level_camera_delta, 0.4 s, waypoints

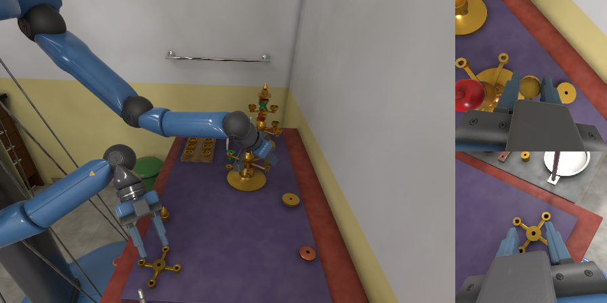R -167 512 380, 40 74 -54, -81 0 -59, 44. L 147 459 687, 52 74 42, 63 0 -78, 35. Base. Camera 596, 1 54 84, 100 -2 0

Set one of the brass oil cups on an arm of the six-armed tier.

R500500500 L501514501500500500465 B500500500
